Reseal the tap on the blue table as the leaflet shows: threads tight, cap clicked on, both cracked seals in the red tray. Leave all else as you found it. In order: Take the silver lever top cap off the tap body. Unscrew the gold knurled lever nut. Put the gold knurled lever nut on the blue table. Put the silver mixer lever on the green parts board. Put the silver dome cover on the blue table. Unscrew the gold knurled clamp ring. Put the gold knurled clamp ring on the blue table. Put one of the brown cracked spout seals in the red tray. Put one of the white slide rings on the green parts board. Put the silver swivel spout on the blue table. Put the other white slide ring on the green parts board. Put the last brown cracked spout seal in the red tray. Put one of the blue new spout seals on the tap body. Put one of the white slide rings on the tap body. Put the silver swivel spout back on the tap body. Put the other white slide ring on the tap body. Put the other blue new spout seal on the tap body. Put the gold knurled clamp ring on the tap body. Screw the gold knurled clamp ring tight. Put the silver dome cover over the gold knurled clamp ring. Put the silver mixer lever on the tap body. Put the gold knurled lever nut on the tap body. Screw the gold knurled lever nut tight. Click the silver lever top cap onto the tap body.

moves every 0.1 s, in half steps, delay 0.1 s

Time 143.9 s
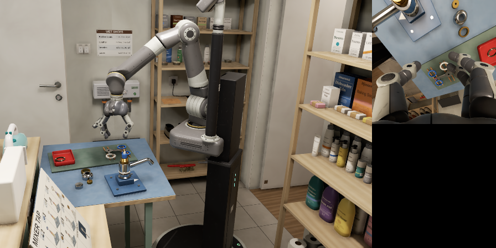C520 R420659659498600502402497520063t500456676i530542678m500542678r470624657e501536678

R541484410497566499500
R540494413497568499500
R541500415499568498500
R539504418498564501500
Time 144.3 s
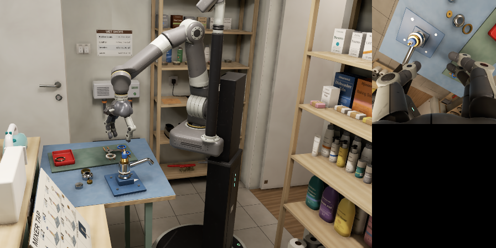C520 R429655639499600502425498566063t500456676i530542678m500542678r470624657e506536677

R530504435498552501500
R522500458498536501500
R512500480498518501500
hold
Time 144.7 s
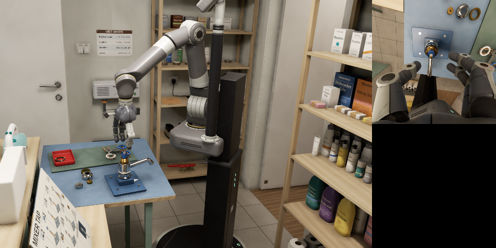C520 R436655625499600502457498590063t500456676i530542678m500542678r470624657e506536672

hold
R498506501
R500530500
R500560500
